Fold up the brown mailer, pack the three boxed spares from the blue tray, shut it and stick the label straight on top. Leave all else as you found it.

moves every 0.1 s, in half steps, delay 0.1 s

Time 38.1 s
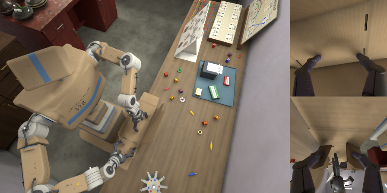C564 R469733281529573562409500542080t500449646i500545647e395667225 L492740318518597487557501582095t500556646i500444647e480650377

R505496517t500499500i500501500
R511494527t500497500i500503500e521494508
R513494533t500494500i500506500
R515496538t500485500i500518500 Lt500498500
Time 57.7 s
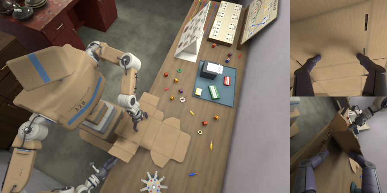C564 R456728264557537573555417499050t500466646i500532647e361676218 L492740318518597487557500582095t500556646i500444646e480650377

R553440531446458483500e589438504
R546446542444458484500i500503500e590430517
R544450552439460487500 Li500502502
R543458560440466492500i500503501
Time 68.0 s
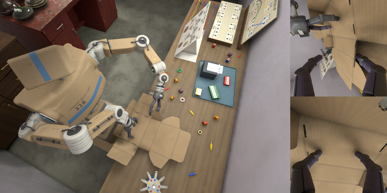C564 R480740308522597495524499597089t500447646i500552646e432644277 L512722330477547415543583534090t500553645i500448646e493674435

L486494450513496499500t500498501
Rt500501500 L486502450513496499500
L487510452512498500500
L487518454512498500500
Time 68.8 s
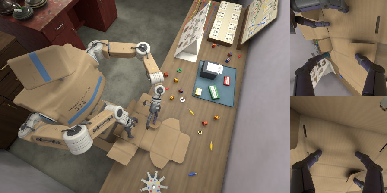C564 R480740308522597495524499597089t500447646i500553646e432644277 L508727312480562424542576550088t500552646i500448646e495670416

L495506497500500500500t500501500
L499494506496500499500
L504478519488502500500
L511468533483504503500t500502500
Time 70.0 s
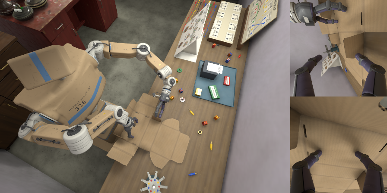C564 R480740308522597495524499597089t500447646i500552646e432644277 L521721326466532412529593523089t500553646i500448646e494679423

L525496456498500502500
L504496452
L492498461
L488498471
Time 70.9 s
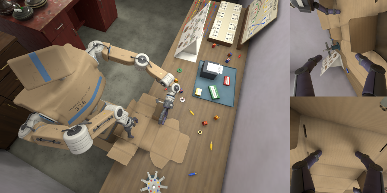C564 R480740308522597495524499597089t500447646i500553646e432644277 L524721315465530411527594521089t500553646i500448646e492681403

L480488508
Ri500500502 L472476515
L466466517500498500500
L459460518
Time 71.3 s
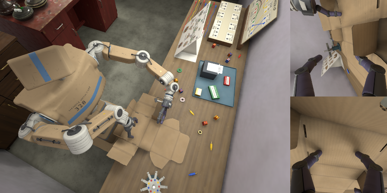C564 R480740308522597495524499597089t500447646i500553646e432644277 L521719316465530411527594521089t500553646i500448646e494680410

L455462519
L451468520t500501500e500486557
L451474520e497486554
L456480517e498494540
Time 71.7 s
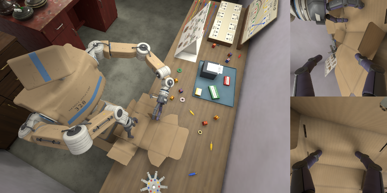C564 R480740308522597496524499597089t500447646i500552647e432644277 L513712320466531411528594522088t500552646i500448646e494677424

L469486512e497502524
L494496501
L519504490
L534512483
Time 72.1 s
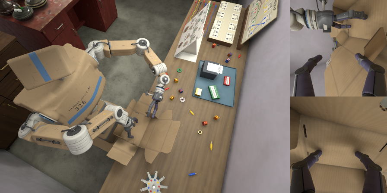C564 R480740308522597496524499597089t500447646i500552647e432644277 L508709323466530411528594521089t500553646i500448646e494676431

Ri500501501 L543518482
L542518493
L540514506t500502499
L537504526
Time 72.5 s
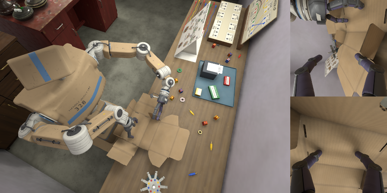C564 R480740308522597496524499597089t500447646i500553647e432644277 L516713320465530411527594521088t500552646i500448646e495677422

L534496542
L527492545t500500501
L517494534
Rt500501500 L508496518
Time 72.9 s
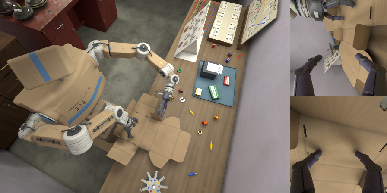C564 R480740308522597496524499597089t500447646i500552647e432644277 L523713327466530411527594521090t500554646i500448646e495676421

Lt500499500
Ri500501500
hold
L496498501502500498500t500495500i500507500
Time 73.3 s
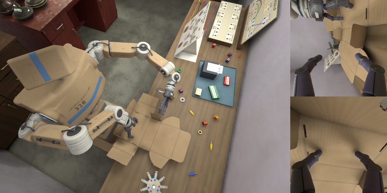C564 R480740308522597496524499597089t500447646i500553647e432644277 L525713330466530411527594521089t500553646i500448646e495676422

L487498514511498494500t500489500i500513500
L477498532525496489500t500489500i500513500
L462498555541492482500i500512500
Ri500500502 L450502571554490477500t500496500i500512500
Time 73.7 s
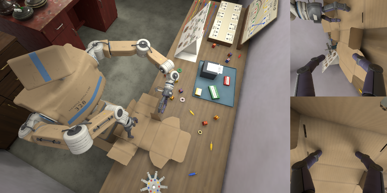C564 R480740308522597495524500597089t500447646i500553646e432644277 L523713333468539413530591529069t500544646i500458646e495672427

L439502577559490473500t500496500i500512500
L430502569561492474500t500489500i500510500
Rt500501501 L414498551554494478500t500488500i500505500e483428515
L400494530546494483500t500495500i500501500
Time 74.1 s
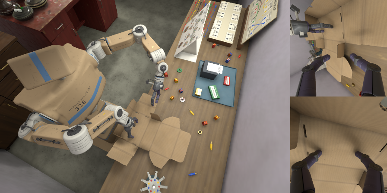C564 R480740308522597495524499597089t500447646i500553646e432644277 L512715348484573433541566563049t500537646i500471646e491657441

L388492516540494486500t500497499i500508499
L386494509537496489500t500496500i500502500
L391500504531496490500t500495499i500505499
L398506501526498491500t500497500i500498500e496452430
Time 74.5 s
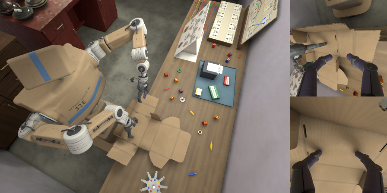C564 R480740308522597495524499597089t500447646i500553646e432644277 L491714353496590456544541580036t500529646i500476646e489645438

L411518498518500493500e497464434
Rt500501500 L421528496511502494500
L431534496508502493500
L440536494506504493500
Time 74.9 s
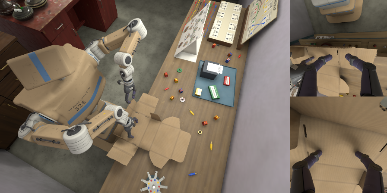C564 R480740308522597495524499597089t500447646i500553647e432644277 L473718354503595469545527585034t500526646i500475646e488638424

L461538492501502494500
L484542490501502496500
L504542491499502496500
L517538489
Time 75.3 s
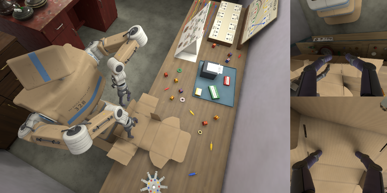C564 R480740308522597495524499597089t500447646i500553647e432644277 L465727352507595471547523585035t500526646i500475646e489640412

L523522488500506498500
L523504486502512498500
L521494486502522498500
L519490486503534496500
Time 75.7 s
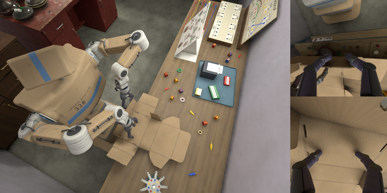C564 R480740308522597495524499597089t500447646i500553647e432644277 L469732350507595471552522583035t500526646i500475646e491645411

L518492483502546492500
L514494482500554490500e499500504
L510496484500558488500e500498502
L509496486499560485500
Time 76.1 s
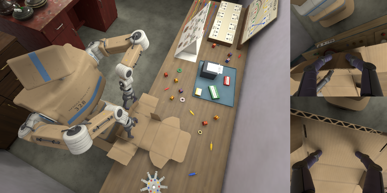C564 R480740308522597495524499597089t500447646i500553647e432644277 L473731347502596471575518564035t500526646i500475646e491646413

L506496483497560485500
L504498482495560485500
L502498482495560483500
L500498482493558482500
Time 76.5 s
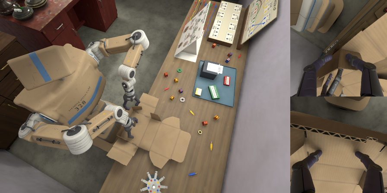C564 R480740308522597495524499597089t500447646i500553647e432644277 L474731344499595469596510527036t500527646i500475646e492646413

Ri500499501 L498498481493558482500t500499500e499496496
Rt500500501 L496496481495558483500
Rt500500501 L494496480496558481500
Rt500501500 L492496482496554481500
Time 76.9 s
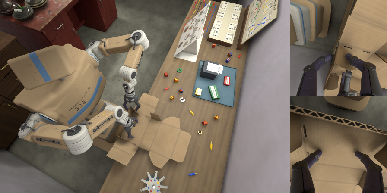C564 R480740308522597495524499597089t500447646i500552647e432644277 L475731340497594466599498486035t500526646i500475646e491646412

L493496486495544485500
L494496491496530489500
hold
L496498497500506498500i500501501
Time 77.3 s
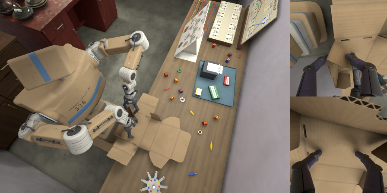C564 R480740308522597495524499597089t500447646i500553646e432644277 L474731337497593465589487457036t500526646i500474646e491645410

L498498498500502500500
hold
L498498500t500498500i500504499
Lt500494498i500510497
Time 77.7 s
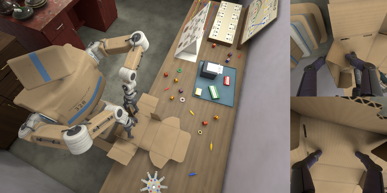C564 R480740308522597495524499597089t500447646i500553646e432644277 L473731337496593464588486454036t500526646i500473647e491645410

L496500501t500493498i500512496
L493500505t500493498
L492500507t500495499i500509498
Ri500499502 L493498505t500495499i500508498
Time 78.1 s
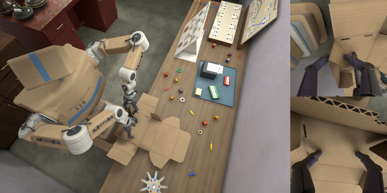C564 R480740308522597495524499597089t500447646i500553646e432644277 L473731337496593464588486455024t500521645i500480645e491646410

L495498503t500495499
Lt500494499i500507499
L498498502i500507498
Lt500495499i500508498
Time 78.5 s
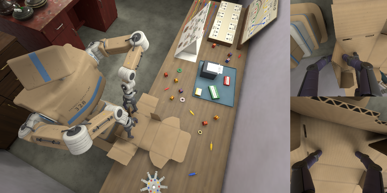C564 R480740308522597496524499597089t500447646i500553647e432644277 L472731338496593464588486454016t500516644i500484645e491646411

Lt500495499i500509497
Lt500495499i500509497
hold
Rt500500501 Lt500498500i500505499
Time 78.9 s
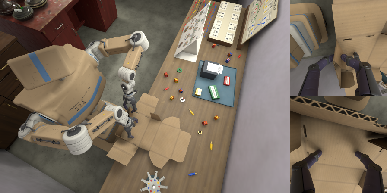C564 R480740308522597496524499597089t500447646i500553647e432644277 L472731338496593464588486454009t500513644i500487645e491646411

Ri500499501 Lt500498500i500505499
hold
L500498500i500504499
Lt500500499i500501500
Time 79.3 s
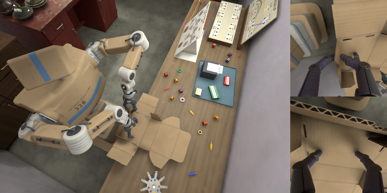C564 R480740308522597495524499597089t500447646i500552647e432644277 L472731338496593464588486454008t500512645i500488645e491646411

L504498503500498502500t500502500i500498500
L509496508501494504500t500504500i500496500
L515496517501492506500t500507500i500493499
L524496534496492509500t500522501i500479500
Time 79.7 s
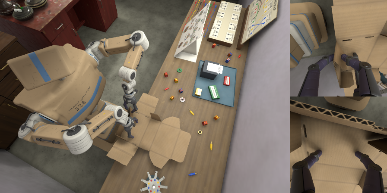C564 R480740308522597495524499597089t500447646i500552647e432644277 L473731339496593464589487456014t500515645i500484646e491646412

Rt500501500 L531498547491494512500t500537499i500464499
L542502554489496514500t500540500i500457499e501526594
Ri500500501 L553504548484500517500t500537500i500461500e494530595
Rt500501500 L573504534480502518500t500532496i500465494
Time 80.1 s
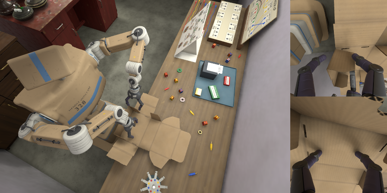C564 R480740308522597495524499597089t500447646i500552647e432644277 L479731347490591460592493461083t500551645i500452646e492650427

L580506517478504518500t500529490i500470489
L574506505480504516500t500519490
Rt500501500 L557504502483502513500
L531500500t500504497
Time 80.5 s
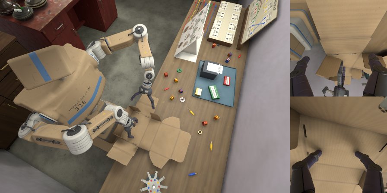C564 R480740308522597496524499597089t500447646i500552647e432644277 L494732352477582448591499459126t500588638i500413638e491657439

L513500497496502501500t500503498
L510502490498504502500t500500499
L520510482495506505500
L534520472492510509500
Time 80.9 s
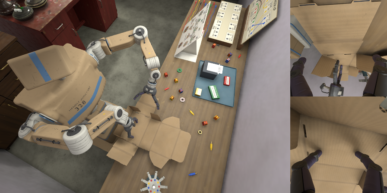C564 R480740308522597496524499597089t500447646i500552647e432644277 L500733351474579444591500457126t500593634i500409636e492659438

L540528463492512511500
L529528457492512509500
L514524454492510507500
L497518456495508503500
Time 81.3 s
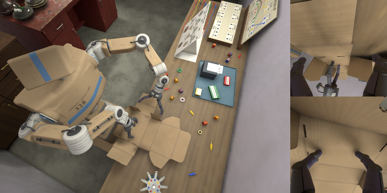C564 R480740308522597496524499597089t500447646i500552647e432644277 L507738344463573442586504450126t500592634i500409636e495664425

R496514499 L486512460496504501500
L481506465496504499500
Ri500500501 L481502472496504497500
L482498480497504495500
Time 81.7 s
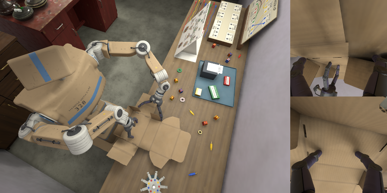C564 R480740308522597496524499597089t500447646i500552647e432644277 L505741336459570442584504446126t500592634i500409636e495668417

L481494486497504495500
Rt500501501 L481492492497504495500
L484494497497502495500
Lt500499501
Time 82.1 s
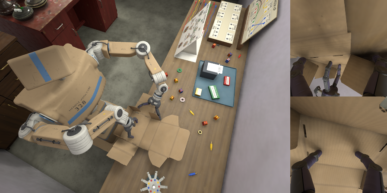C564 R480740308522597496524499597089t500447646i500552646e432644277 L502741333460570441583500444126t500593634i500409636e495668417

hold
Lt500498502
hold
L494498499
L490496500498504498500
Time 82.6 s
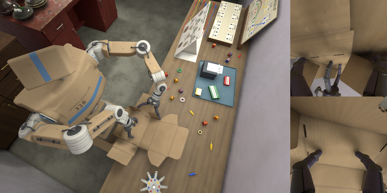C564 R480740308522597495524499597089t500447646i500552646e432644277 L501741333461570441583499444126t500593634i500409636e495668418

Rt500502500 L485494503497504495500t500497502
L479492504495504493500
L474492505493504492500
Ri500500501 L472492506493502492500
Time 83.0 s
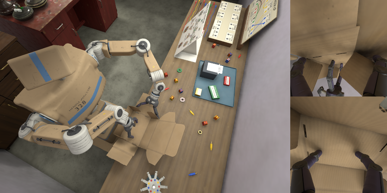C564 R480740308522597495524499597089t500447646i500553646e432644277 L499740334463570439582494443126t500593634i500409636e495668421

L468494508495500493500t500496503
L466494505495496495500
L467494503495492497500
L472494498494488499500
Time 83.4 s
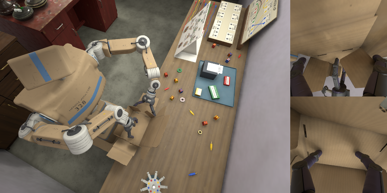C564 R480740308522597495524499597089t500447646i500553646e432644277 L494739335468568435583488446126t500593634i500409636e494669429

L477494493493486505500
L484490490490486510500t500496502
L489484492487490516500
Rt500501500 L493478492484496519500
